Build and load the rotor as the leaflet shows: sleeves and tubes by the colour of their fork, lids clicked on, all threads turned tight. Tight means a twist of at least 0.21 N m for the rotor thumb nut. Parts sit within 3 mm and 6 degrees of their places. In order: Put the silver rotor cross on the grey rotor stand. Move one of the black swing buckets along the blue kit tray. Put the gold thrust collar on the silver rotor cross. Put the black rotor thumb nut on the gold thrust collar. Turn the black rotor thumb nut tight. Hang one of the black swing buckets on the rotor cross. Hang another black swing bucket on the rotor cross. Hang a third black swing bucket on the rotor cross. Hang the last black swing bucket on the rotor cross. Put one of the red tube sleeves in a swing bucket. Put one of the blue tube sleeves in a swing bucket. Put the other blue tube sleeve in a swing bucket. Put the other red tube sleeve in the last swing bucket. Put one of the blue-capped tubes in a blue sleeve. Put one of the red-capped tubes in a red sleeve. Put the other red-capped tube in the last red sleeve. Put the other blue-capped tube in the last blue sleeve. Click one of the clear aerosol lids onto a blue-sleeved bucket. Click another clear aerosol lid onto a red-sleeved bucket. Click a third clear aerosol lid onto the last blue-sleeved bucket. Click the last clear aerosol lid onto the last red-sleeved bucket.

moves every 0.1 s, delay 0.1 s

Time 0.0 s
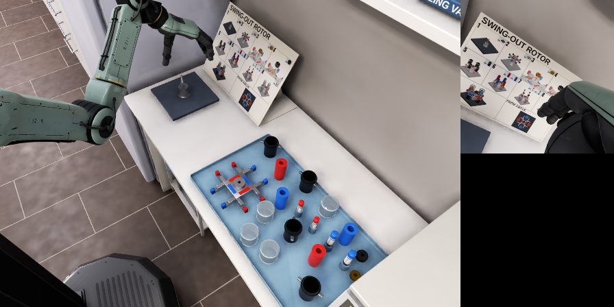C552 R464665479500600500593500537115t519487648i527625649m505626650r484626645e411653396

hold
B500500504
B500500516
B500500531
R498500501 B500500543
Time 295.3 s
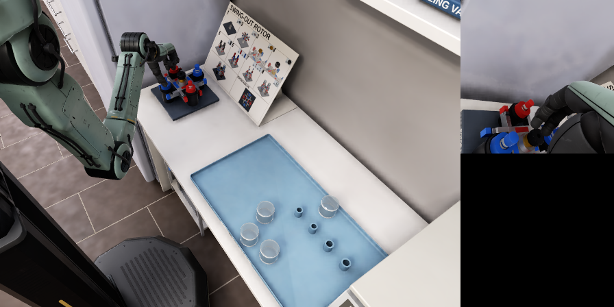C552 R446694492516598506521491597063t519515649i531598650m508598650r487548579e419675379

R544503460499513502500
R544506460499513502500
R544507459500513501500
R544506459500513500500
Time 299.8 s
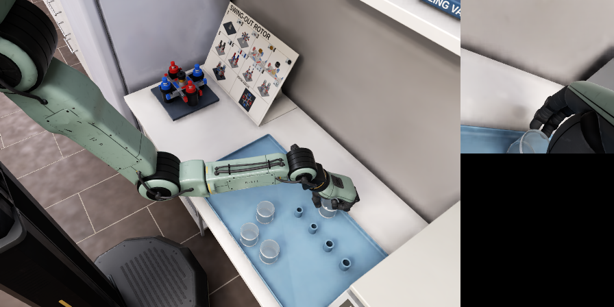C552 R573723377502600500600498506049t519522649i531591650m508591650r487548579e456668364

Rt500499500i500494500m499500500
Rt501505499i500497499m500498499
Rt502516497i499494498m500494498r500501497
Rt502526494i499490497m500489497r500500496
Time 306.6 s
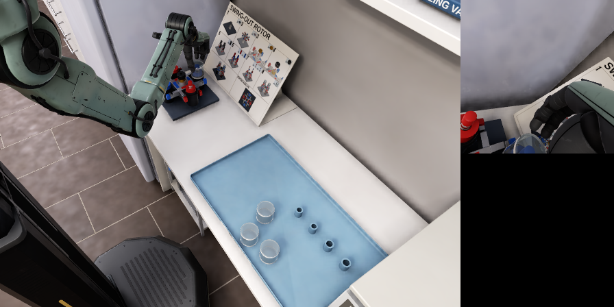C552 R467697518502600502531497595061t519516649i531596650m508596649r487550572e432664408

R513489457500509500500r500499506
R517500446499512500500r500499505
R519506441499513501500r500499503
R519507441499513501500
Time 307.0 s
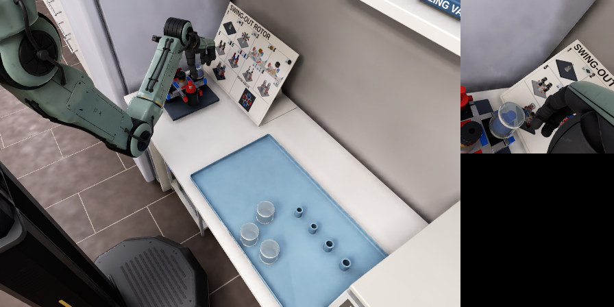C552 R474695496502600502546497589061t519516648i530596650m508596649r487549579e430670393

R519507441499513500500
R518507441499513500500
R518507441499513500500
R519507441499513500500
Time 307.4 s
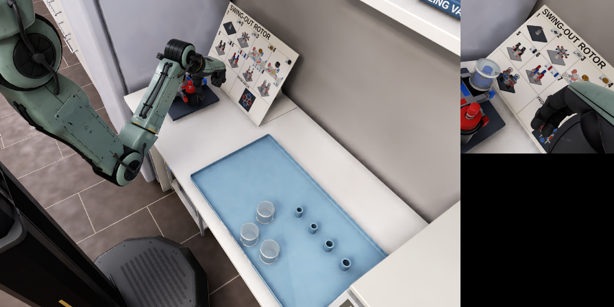C552 R482698470502600502563497578061t519516648i530596650m508596649r487548579e424675375

R519507441499514500500
R519507441499514500500
R518506441499513500500
R518506441499513500500
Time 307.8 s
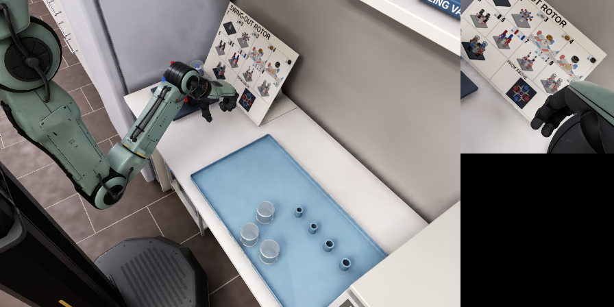C552 R490700448502600502576497565061t519516648i530596650m508596649r487548579e418676365

R519507441499513500500
R519507441499513500500
R519506441499514500500
R518507441498514500500
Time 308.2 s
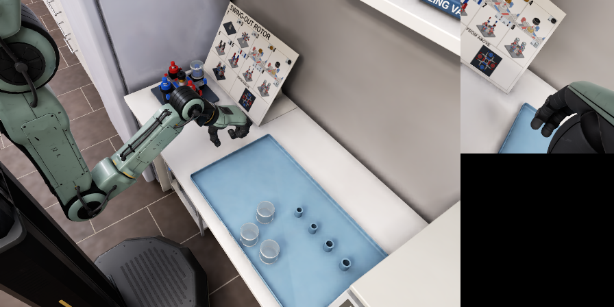C552 R498702422502600502587498549061t519516648i530596650m508596649r487548579e408676356

R518507441498513500500
R519507441499513499500
R519506441499513499500
R518506441499513500500
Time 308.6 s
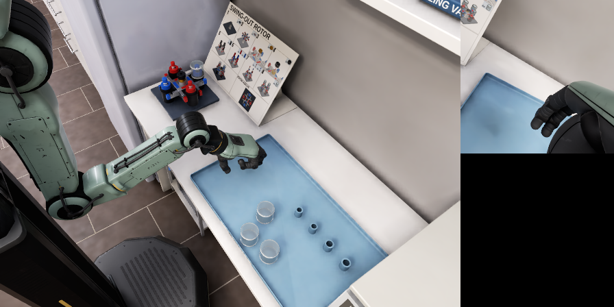C552 R508705393502600502596498529061t519516648i530596650m508596649r487548579e400675357

R519507441499514500500
R519507441499514500500
R519506441499514500500
R519506441498513500500
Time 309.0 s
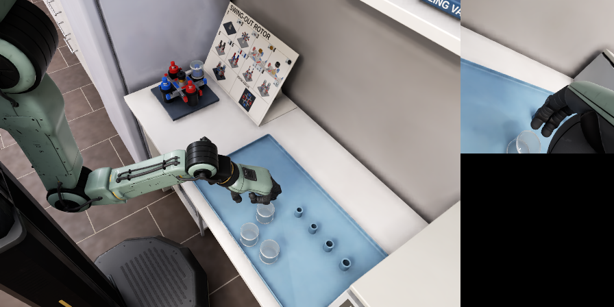C552 R516708367502600502600498508061t519516648i530596650m508596649r487548579e403676362

R518506444498512500500
R516505448499512500500
R513505458499510500500
R509504470498507499500
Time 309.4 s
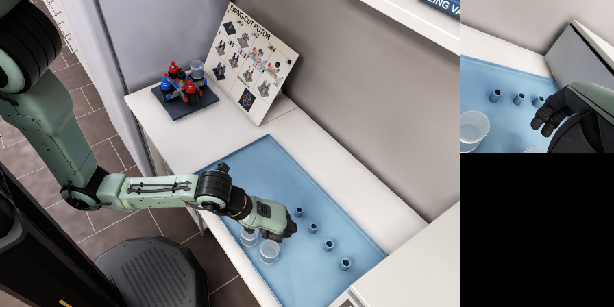C552 R523710347501600501600499493061t519516648i530596650m508596649r487548579e410676363

R505502484498504499500
R501501495
hold
R500500500500500500500
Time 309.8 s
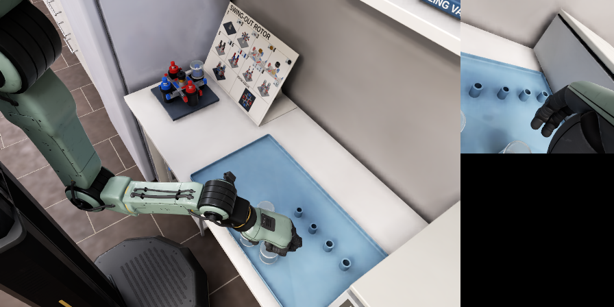C552 R525710341502600500599498488061t519516648i530596650m508596649r487548579e413676362

hold
hold
R500514501t500498500i500502500m501501500
R500527502500500501500
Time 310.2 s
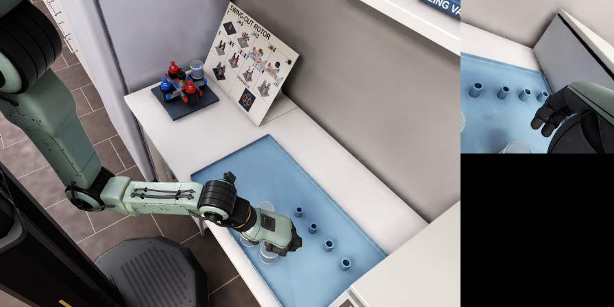C552 R525713341502600500599498488062t519516648i530596650m508597649r487548579e413676362

R500529501
R500524500
R499514500
hold
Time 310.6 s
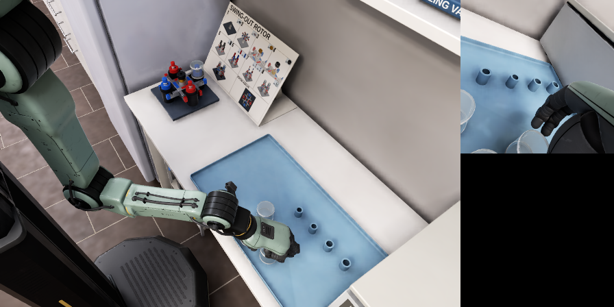C552 R525723341501600500599499488064t519514648i530598650m509597649r487548579e411676363

R500500500
hold
Rt501502500i500498500m500499500
Rt501506500i500495500m500495500
hold
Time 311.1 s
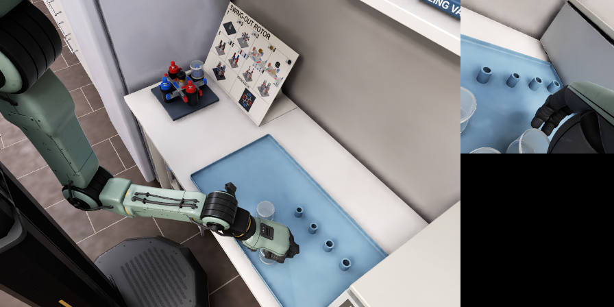C552 R525723341501600500599499488060t519517648i530596650m509595649r487548579e411676363

Rt500505500i500495500m500495500
Rt500504500i500495500m500496500
Ri500495500m500496500
Rt500503500i500495500m500496500
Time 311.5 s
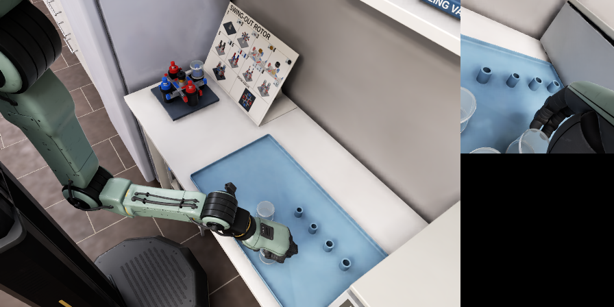C552 R525723341501600500599499488048t520522648i530589650m509589649r487548579e411676363

Rt500498500i501500500m500496500
Rt500503500i500499500m500499500
Rt501514498i499494499m499496499r500500498
Rt502524496i499489498m499492498r500500496
Rt502525495i499488498m499489497
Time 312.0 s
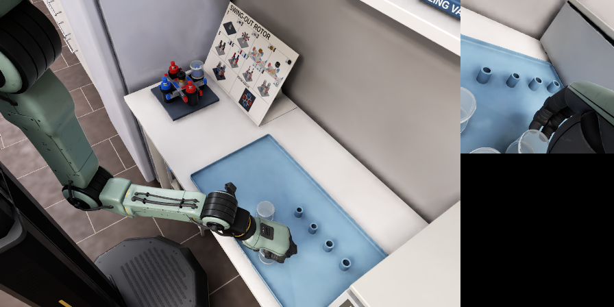C552 R525723341501600500599499488045t520524648i530588650m508588650r487548578e411676363

R500497500t501525494i499486497m500487496r500500496
R500482501i499485497m500487496r500500497
R500465502r500500497
R497452507500498500500r500501497
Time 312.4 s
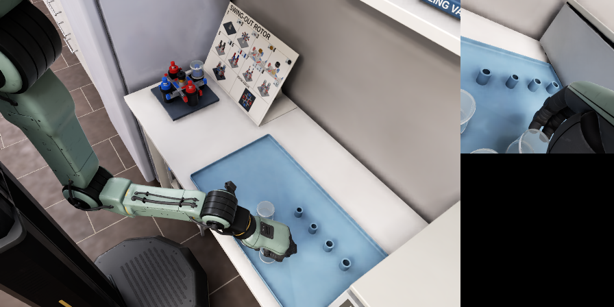C552 R525718341501600500599499488043t520525648i531587650m508587649r487548573e412676363

R494446515500496500500
R490449527500493500500r500501497
R485456538500490501500
R481469547500488501500
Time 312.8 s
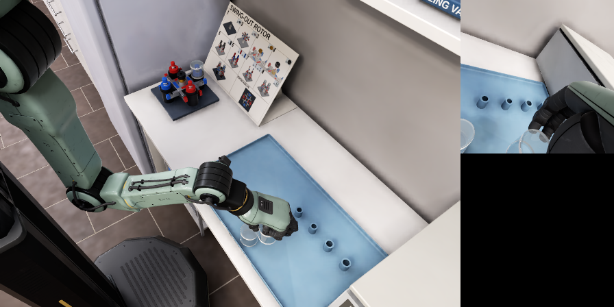C552 R522698348502600500600498494043t520525648i531587650m508587649r487549570e414676362

R479481554501486501500r500502498
R478491557501485501500
R477497557501484501500
R477500558501484500500
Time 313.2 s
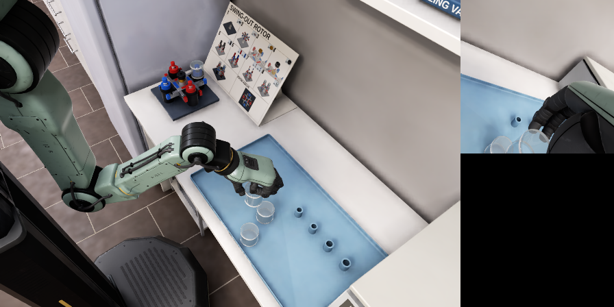C552 R512688373502600499599498517043t520525648i531587650m508587649r487551567e408676361

R477501558501485500500
R477501558501485501500
R477501557501485501500
R477500557502485500500
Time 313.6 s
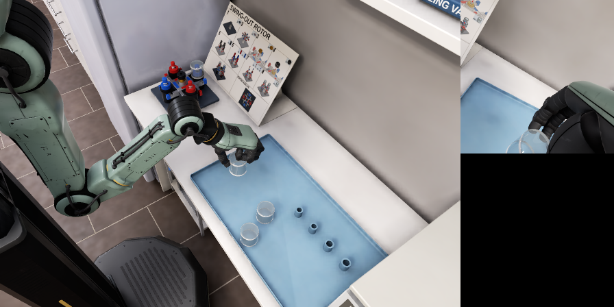C552 R501688398502600499592499539043t520525648i531587650m508587649r487552567e406676358

R477500557502485500500
R477500558501485501500
R477501559501485501500
R477501559501484501500
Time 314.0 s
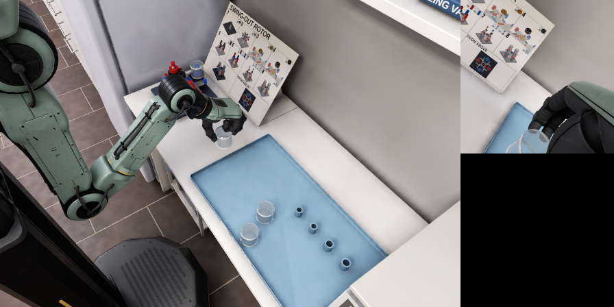C552 R492688420502600499583499556043t520525648i531587650m508587649r487552567e409676357

R477500558501484501500
R476500558502485501500
R476500558502485501500
R477500558501485500500
